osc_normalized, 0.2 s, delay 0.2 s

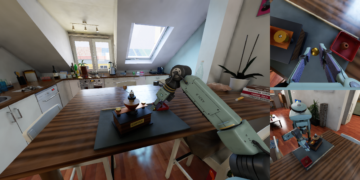R 750 12 78, 25 41 -88, 85 -52 1, 25. Base. Head 13 19. Camera 247 21 351, 92 21 -32, 22 -97 0

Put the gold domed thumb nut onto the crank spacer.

[0.000, -0.002, 0.278, 0.000, 0.000, 0.000, 0.74, 0.000, 0.000, 0.000, 0.000, 0.000]
